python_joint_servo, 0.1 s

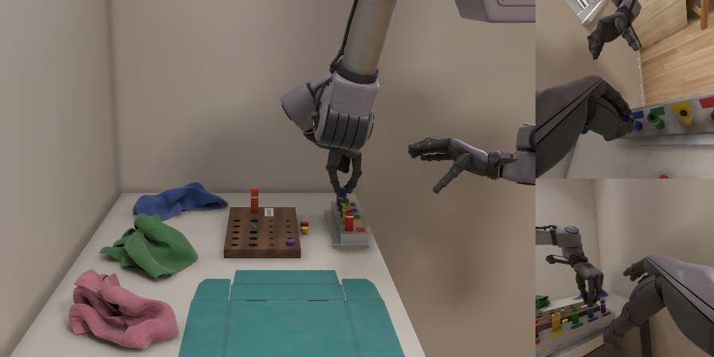R joints 16 -7 59 91 -66 -66, 489 61 132, -6 89 -44, 70 35 62, 96, tips 15 -12 123, 26 105 124, 5 106 125, -16 106 122, -40 102 103. L joints 11 11 87 45 -84 -67, 476 249 90, 0 1 -100, -39 92 1, 10, tips 15 -34 124, 21 -58 125, 5 -60 126, -12 -43 56, -28 -40 51. Torso joints 708. Base. Camera -1129 424 533, 97 0 -25, 0 -100 0
right.servo_j([0.280, -0.115, 1.034, 1.596, -1.149, -1.155])
right.gripper.move(0.096)
right.move_thumb(0.015, -0.012, 0.123)
right.move_index(0.026, 0.105, 0.124)
right.move_middle(0.005, 0.106, 0.125)
right.move_ring(-0.016, 0.106, 0.122)
right.move_little(-0.040, 0.102, 0.103)
left.servo_j([0.196, 0.193, 1.519, 0.781, -1.463, -1.171])
left.gripper.move(0.010)
left.move_thumb(0.015, -0.034, 0.124)
left.move_index(0.021, -0.058, 0.125)
left.move_middle(0.005, -0.060, 0.126)
left.move_ring(-0.012, -0.043, 0.056)
left.move_little(-0.028, -0.040, 0.051)
torso.move(0.708)
base.move(0.000, 0.000, 0.000)

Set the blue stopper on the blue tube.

left.gripper.move(0.000)
left.move_thumb(0.014, -0.036, 0.124)
left.move_index(0.021, -0.057, 0.125)
left.move_middle(0.005, -0.058, 0.125)
left.move_ring(-0.012, -0.043, 0.057)
